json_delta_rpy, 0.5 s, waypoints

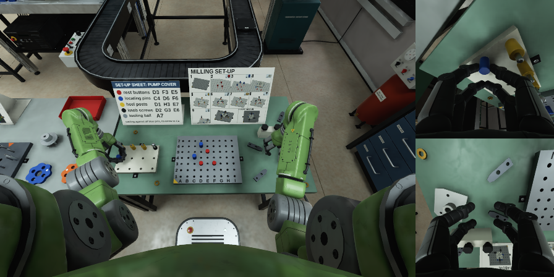R 438 -299 122, 0 0 -100, 0 100 0, 34, tips 18 -25 146, 18 25 147, -18 25 147, -18 -25 147. L 430 422 53, -22 -27 -94, 78 -63 0, 14, tips 18 14 147, 18 -16 147, -18 -5 146, -18 6 146. Base. Head 0 60. Camera 100 1 810, 50 0 -87, 0 -100 0

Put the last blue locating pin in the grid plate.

{"right": {"position": {"x": -0.1, "y": -0.2, "z": 0.0}, "index": {"index_x": 0.0, "index_y": 0.3, "index_z": 0.1}, "middle": {"middle_x": 0.0, "middle_y": 0.3, "middle_z": 0.1}, "ring": {"ring_x": 0.0, "ring_y": -0.3, "ring_z": 0.1}}, "left": {"position": {"x": 0.2, "y": -0.4, "z": 9.4}, "grip": 0.00, "thumb": {"thumb_x": 0.0, "thumb_y": -15.2, "thumb_z": -6.0}, "index": {"index_x": 0.0, "index_y": 21.0, "index_z": -8.8}, "middle": {"middle_x": 0.0, "middle_y": 17.8, "middle_z": -9.4}, "ring": {"ring_x": 0.0, "ring_y": -17.9, "ring_z": -9.7}}, "base": {"forward": -0.1, "left": 0.0, "turn_left": 0.0}, "head": {"pan": 0.0, "tilt": -0.1}}
